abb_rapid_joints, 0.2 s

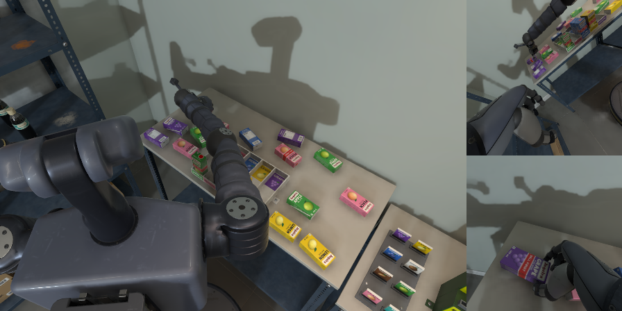R joints 73 -2 -71 28 26 -66 103, 790 -112 23, 29 18 -94, 54 -84 0, 29, tips 15 16 124, 15 77 125, 6 43 74, -10 40 66, -22 39 60. L joints 112 99 -102 127 106 -65 -21, 380 338 180, 0 0 -100, -67 74 0, 37, tips 15 -11 124, 15 -83 125, 6 -43 74, -10 -40 66, -22 -39 59. Torso joints 717. Camera -191 -190 877, 64 -4 -77, -8 -100 -1
T_ROB_R: MoveAbsJ [72.7,-1.8,-71.0,27.6,25.7,-66.0,102.7], vmax, fine, tool0;
T_ROB_R: g_MoveTo 28.8;
T_ROB_R: Set_thumb [14.9,16.3,124.4];
T_ROB_R: Set_index [14.8,76.8,125.4];
T_ROB_R: Set_middle [6.3,43.5,73.9];
T_ROB_R: Set_ring [-10.2,40.5,65.8];
T_ROB_R: Set_little [-21.6,39.2,59.8];
T_ROB_L: MoveAbsJ [111.7,98.7,-101.9,126.7,105.9,-64.6,-21.2], vmax, fine, tool0;
T_ROB_L: g_MoveTo 36.7;
T_ROB_L: Set_thumb [15.2,-11.2,124.3];
T_ROB_L: Set_index [14.8,-82.5,125.4];
T_ROB_L: Set_middle [6.5,-43.3,73.9];
T_ROB_L: Set_ring [-10.1,-40.4,65.7];
T_ROB_L: Set_little [-21.6,-39.1,59.1];
Set_torso [717.0];

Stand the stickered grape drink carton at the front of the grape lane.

T_ROB_R: MoveAbsJ [72.7,-1.9,-71.0,27.4,25.7,-65.9,102.6], vmax, fine, tool0;
T_ROB_R: g_MoveTo 26.9;
T_ROB_R: Set_thumb [14.9,17.3,124.4];
T_ROB_R: Set_index [14.8,74.8,125.4];
T_ROB_R: Set_middle [6.3,43.4,73.7];
T_ROB_R: Set_ring [-10.3,40.4,65.1];
T_ROB_R: Set_little [-21.3,39.2,60.0];
T_ROB_L: g_MoveTo 36.9;
T_ROB_L: Set_thumb [15.3,-11.0,124.3];
T_ROB_L: Set_index [14.9,-82.7,125.4];
T_ROB_L: Set_middle [6.5,-44.0,73.4];
T_ROB_L: Set_ring [-10.2,-41.0,65.2];
T_ROB_L: Set_little [-21.3,-39.2,58.5];
